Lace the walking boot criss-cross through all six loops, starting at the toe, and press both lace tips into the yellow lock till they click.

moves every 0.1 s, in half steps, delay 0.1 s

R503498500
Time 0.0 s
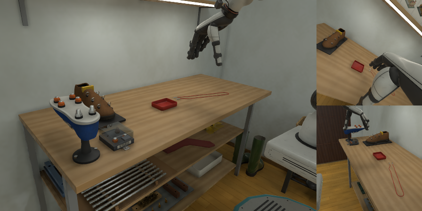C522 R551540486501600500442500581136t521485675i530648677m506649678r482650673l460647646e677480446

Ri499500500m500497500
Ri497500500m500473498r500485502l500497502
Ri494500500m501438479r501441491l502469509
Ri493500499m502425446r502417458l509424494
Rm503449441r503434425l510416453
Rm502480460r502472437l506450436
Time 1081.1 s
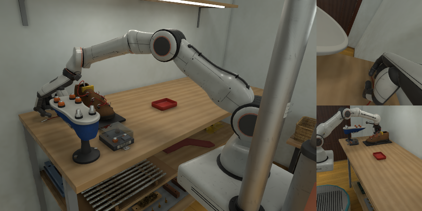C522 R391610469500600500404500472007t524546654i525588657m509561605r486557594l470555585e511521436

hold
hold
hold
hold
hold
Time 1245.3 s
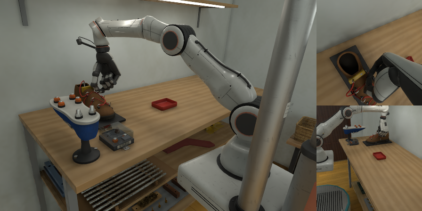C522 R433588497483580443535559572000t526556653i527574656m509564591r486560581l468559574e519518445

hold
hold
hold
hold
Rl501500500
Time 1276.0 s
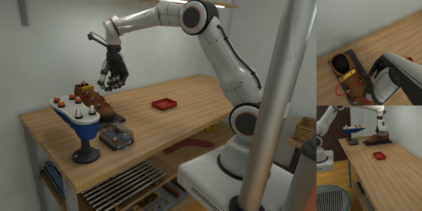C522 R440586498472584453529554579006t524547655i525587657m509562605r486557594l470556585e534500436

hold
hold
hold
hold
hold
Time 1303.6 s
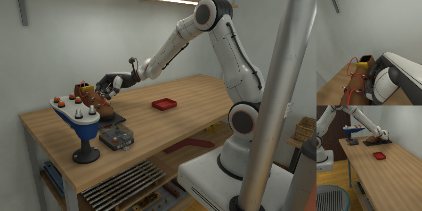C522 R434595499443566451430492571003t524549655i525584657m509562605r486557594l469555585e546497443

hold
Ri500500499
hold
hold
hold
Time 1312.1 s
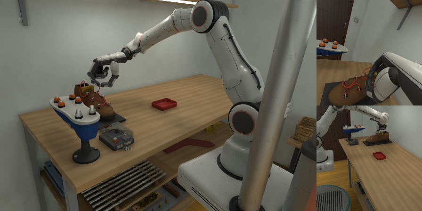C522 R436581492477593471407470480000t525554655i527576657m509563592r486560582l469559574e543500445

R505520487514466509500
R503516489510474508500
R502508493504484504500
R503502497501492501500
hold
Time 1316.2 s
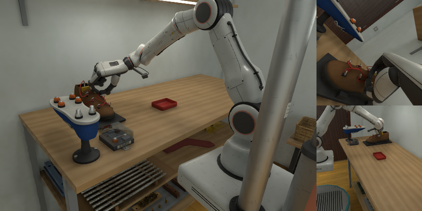C522 R432589495450586509423462449000t525553656i527574656m509562595r486559585l469557577e546495440

Rm500501497r500501497
hold
Rt500502498i499502500m500499502r500500501l501499501
Rt500495499i498509501m499499508r500497505l500500504
Rt500491501i498514502m499499510r500498509l501498507
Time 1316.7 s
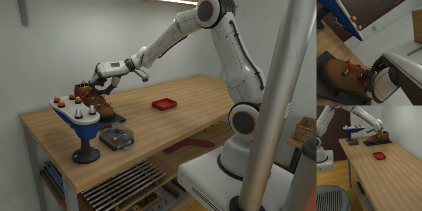C522 R432589495448585512423460449000t525554655i527575654m509562594r486559584l469557576e546495439

Rt500491501i498514503l500499505
Rt500495500i498513503m500499505r500501505
Ri498508502m500500503r500500503l500500502
hold
hold
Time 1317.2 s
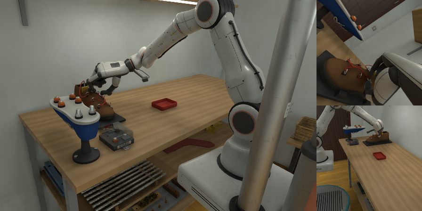C522 R432589496448585512423460449010t525544655i524591657m509561605r486557593l469556583e546495440

Rl501499501
Ri500500501
Ri500499500
Ri500498500
Ri500498500
R503496500i500497500
R504492499i500497499
R507488499i500496499
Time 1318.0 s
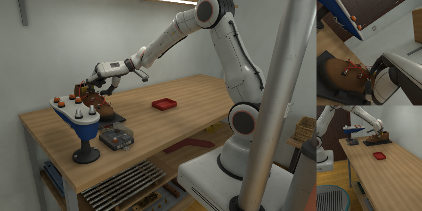C522 R432589496448585512423460449011t525544655i524591658m509562605r486557594l470555584e546495439

R507482499497500500500
R506480503492498500500i500499500
R504482507485494498500t500501500i500499500
R502486511476492497500t500501499i501497499m500500499r500500499
R501490516469492496500t500501500i500499500m500500501r499500500
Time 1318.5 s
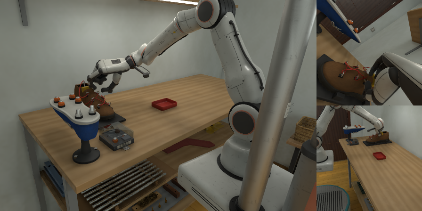C522 R433585496449586503424457451009t525545655i525589657m509562605r486557594l470555584e546497443

R501496518466490496500i500499500m500500501
R502500520466488496500
R502506520466490496500
R505512520466490496500
R503516519468490497500
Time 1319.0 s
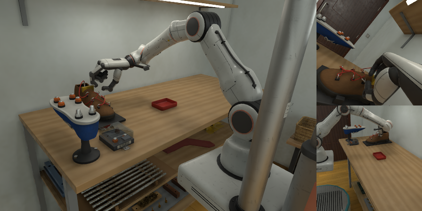C522 R433585500454585472426447459007t525545655i525588657m509561606r485557594l470555584e539512458

R502514517472492499500
R502510511477494499500
R503504506486498499500
R503502503493498498500
hold
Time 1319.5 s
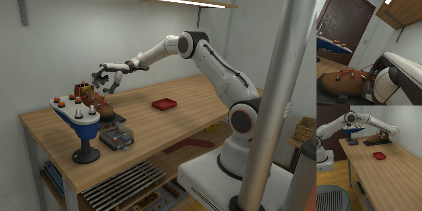C522 R434588502458578453427440467007t525545655i525588657m509561606r485557594l470555584e535525466

hold
hold
R500498497500502503500i500498499
R497498497t500503498i500496498m500501497r500500497l500501498
R495500494498500504500t500500499i500499500m500501500r501500500l501500500
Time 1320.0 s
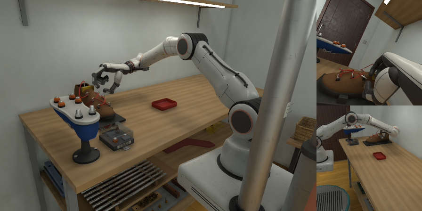C522 R434588502458577452427440467007t525546655i525587657m509561605r485557594l470555584e535525466

R492500494497498506500t500502499i500498499m500500499r500500499l501500499
R492502494497500506500t500503500i500497499m500500496r500500496l501501497
R492502491498500504500l501500496
R493504490498500504500t500499501i500501501m500500503r500500502l500500502
R495504491t500499501i500502501m500500503r500500503l500500503
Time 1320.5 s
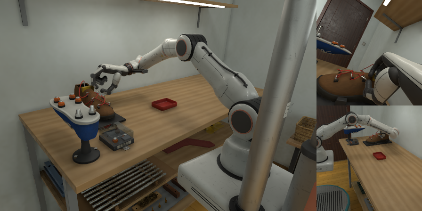C522 R431589500455574450430436468002t525549654i526583655m509562600r486557589l470556580e534526466

R499504493m500500503r500500503l500500503
R500502494m500500502r500500502
R502500496r500500501l500500501
R500500497
hold
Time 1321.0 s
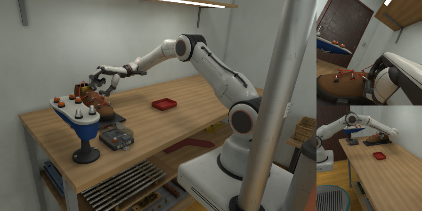C522 R430590499455574450430436468004t525548655i526585656m509561605r486557594l469556584e534526466

R501500499
hold
hold
R504498499497498500500
R507498499496496498500
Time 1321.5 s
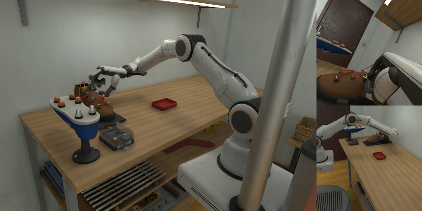C522 R430590499455574450430436468004t525548655i526585656m509561605r486557594l469556584e533527466

hold
hold
hold
Rt500503500i500497500
Rt500505500i500495500
hold
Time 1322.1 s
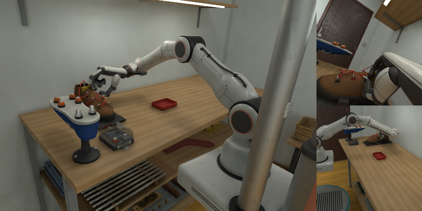C522 R430590499456573448430436468001t525550655i526584657m509561605r486557594l469556584e533528466

Rt500503500i501495500
Rt500503500i501495500
Rt500498500i501495500
Rt500499500i500498500
Rt500503499i500498499m500500499r500500499l501500499
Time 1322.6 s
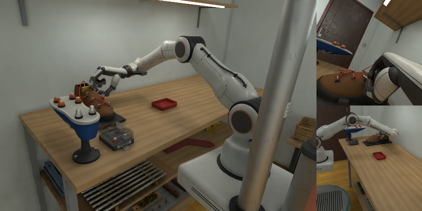C522 R431590499456573448430436468000t525552655i527576657m509561605r486557594l469556584e533528466

Rt500505498i500497498m500500495r500500496l501501496
Rt500505498r500500496
Rm500500495r500500496l501501496
Rm500500495r500500496l501501497
Rr500500496l500501497
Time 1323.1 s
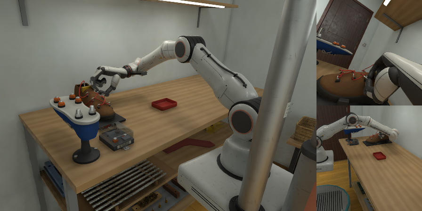C522 R431590499456573448430436468000t524553655i526576656m509562599r486557589l470557580e533528466

Rm500500496r500501496l500501497
R501496499500502500500m500500496r500501496l500501497
R503496500501504501500m500501496l500501497
R501496501503506503500r499502498
R500496503503508503500m500501499
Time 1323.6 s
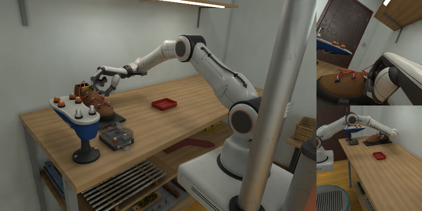C522 R431590499454573449430435469000t524554655i526576656m510562592r486558583l469559575e534526466

R503498503504510502500r499502499
R503498503504510502500r500501500l501499500
R503498503503510503500t500502500i500499500m499500502r500500501l501499502
R503498503503510503500m499500503r500499502
R501496501504508502500m500500503r500499502l500499502
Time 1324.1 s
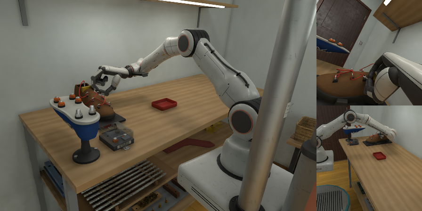C522 R430590500448573455429434474000t524555654i526576656m509563593r486559583l470558575e536520463

R500496500504504502500i500498499m500500503r500500502l500499502
hold
Rl501500501
hold
hold
Rt501504498i501496498
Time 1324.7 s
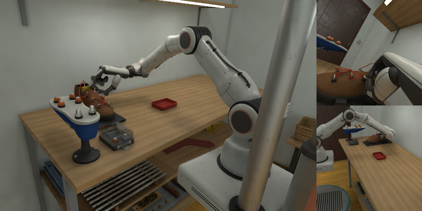C522 R430590501447574458429434475000t524556655i526576656m509562596r486559586l470557578e537519463

Rt501505497i501494497m500500497r500501497l500501498
R503498500501504501500t501506497m500500496r500501496l500501497
R506498500501510504500m500500496l500501497
R507498502503518506500m500501497r500501497l500501497
R507498502505524506500m500501497
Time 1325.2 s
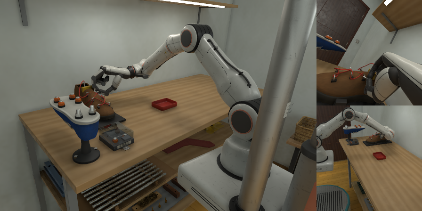C522 R430590501442573463429433479000t524555655i526575656m509563591r486560581l469559574e539515461

R507498502505526506500t501507496i501493496m500501498r499501498
R507498502504528507500t502509496i502492496
R508498503501526504500t502510495i502490495
R507500505501522501500t502509496i502491495
R504498504500518500500t501510495
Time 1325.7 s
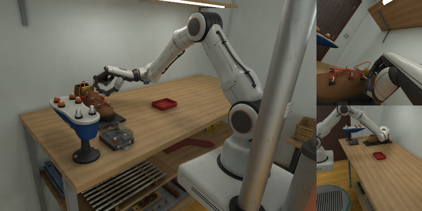C522 R431590504432571480429430495000t524555655i527575657m509564589r485561580l469559573e543506454

R504498504499516499500t502511494i502489493
R504498504499512499500t502513493i502488492
R504498502499506499500
R503498500500504500500t502511494i502489493r500501499
Rt501507496i501493496m500500499l501501499
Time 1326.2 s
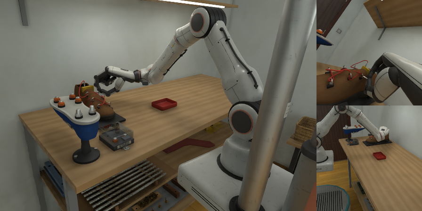C522 R431590505431571486428430503000t524556655i526575657m509564589r485561580l469559573e544503451

Rt501506497i501494497
hold
hold
Rl500499500
R501496501500502500500
R504496504501506501500
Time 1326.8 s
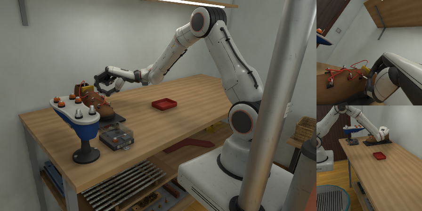C522 R431590505431571486428430503000t524555655i526575657m509564588r486561579l468560572e544503451

R505498506501508501500
R504498507503510500500
R502498509501512499500
R504496510500512500500i501494496m500500501
R507498510499510499500
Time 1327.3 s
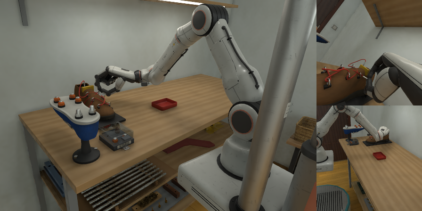C522 R432589507430571493429430509000t524555655i526575657m509564588r486561579l468559572e545501448

R505500512497510497500
R506498513497512497500
R506500513500510497500
R506500513500508497500
R505500514499508496500
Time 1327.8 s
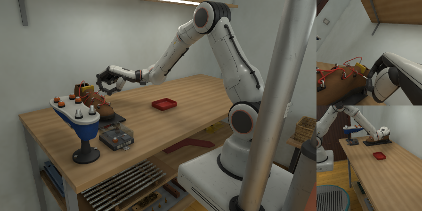C522 R433590511431572498428432517000t524555655i526575657m509564589r486561579l468559572e546499447

R506500513496508496500
R506502513495506494500
R508502515495506494500
R506502513493506495500
R508504512492506494500
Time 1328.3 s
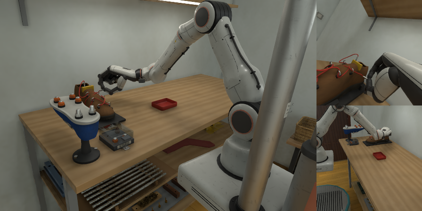C522 R434591516434575498427437524000t524555655i526575657m509564589r486561579l468559572e547499447

R505504509
R504500504497502497500
hold
hold
hold
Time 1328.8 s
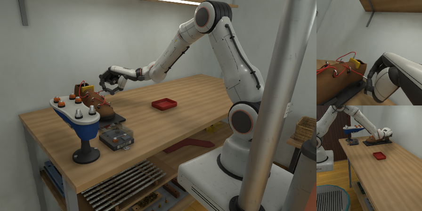C522 R435592517437577497425440529000t524555655i526575656m509564589r486561579l468559572e547499447

R503500500496500498500
R504504499489500497500
R506510497482502495500
R507514496475502493500
R507516496471502492500
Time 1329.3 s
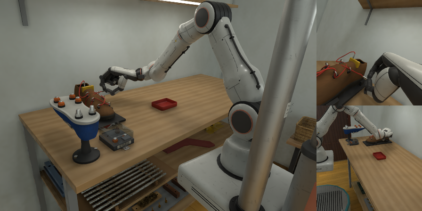C522 R436594517439579489424446535000t524555655i526575656m509564589r486561579l468559572e547500448

R507518496468502491500
R506520492468502491500
R506520492471502492500t501507497i502493496
R505518490472502493500t500506497i501494496
R503518489472502493500t501507497i501493496
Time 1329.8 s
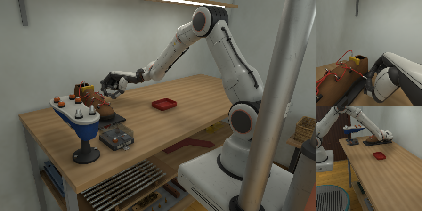C522 R438600514445577467421465550000t524556655i527575657m509564589r486561579l468559572e545503452

R503518489474502492500t501506497i501494496
R503518489475502490500t501507497i501493496
R503514489478502493500t501508496i502492495
R501512489480502496500t501507497i501493496
R501512489483502496500t501506497i501494496m500500499
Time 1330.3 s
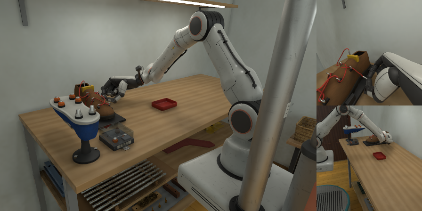C522 R438605510449570450420484558000t524556655i527575656m509564589r486561579l468559572e543507455

R501510489485502495500
R499510490487500495500i501494497
R499508490489500497500
R499508490493500498500m500500501
R499504493497500500500
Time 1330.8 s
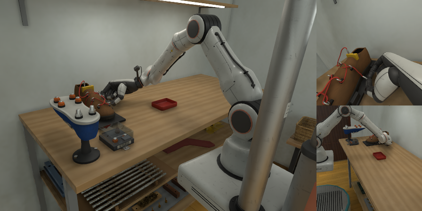C522 R438608507451565441421495561000t524556655i526575656m509564588r486561579l468559572e542509457

R500504494
hold
R500500497
hold
R501498499
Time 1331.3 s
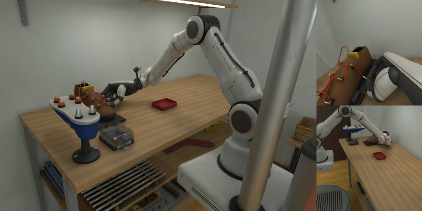C522 R437609506451564441421495561000t524556655i526575656m509564589r486561579l468559572e542509457

hold
Rt501505498i501495497
Rt500502499i500498499
Rt500499500i500501500
Rt500498500
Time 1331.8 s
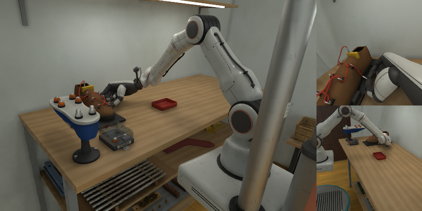C522 R437609506451564441421495561000t524555655i526575657m509564589r486561579l468559572e542509457

Rt500497500i500503500m500500501r500500501l500500501
Rt500493500i499509500m500500503r500499502l500499502
Ri499509500m500498510r500497509l501497507
Ri499506500m500499508r500498505l502496507
Rm500500509r500498509l502498507
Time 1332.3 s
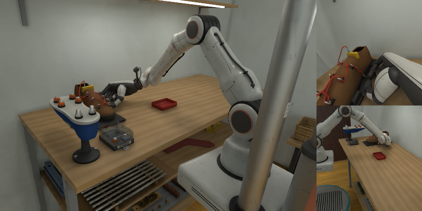C522 R437609506451564441421495561003t524548655i526584657m509562596r486559585l468557577e542509457

Rm500500503r500499507l501500505
Rt501500500m499500503r500498505l501501504
Rm499500503r500500503l501500502
Rr500500501
Rm500500503l500500501
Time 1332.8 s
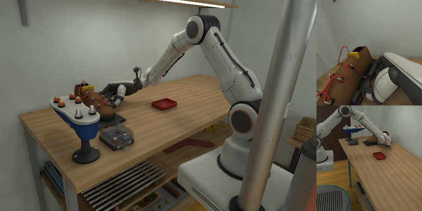C522 R437609506451564441421495561005t525548655i525586657m509562603r486557594l470555584e542509457

hold
hold
R501494499
R500490497497502500500
R497486494496504498500
R495486494493506498500
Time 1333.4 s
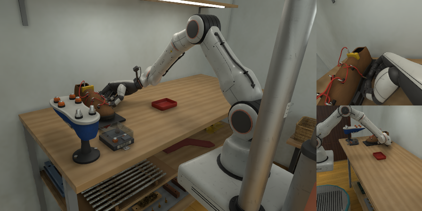C522 R437607505451564441422497562005t525548655i525586657m509562605r486557594l469556585e542508456

R495486494486510496500
R496490493482512495500
R499492493486512496500
R499494496490510498500
R500496497
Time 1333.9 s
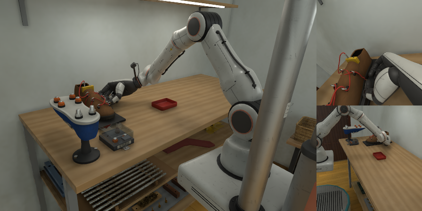C522 R435605504446557438428507569005t525548655i525586657m509562605r486557594l469556585e542506454

hold
R501498499
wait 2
R501498499
R500500497
R499502496
R497504494
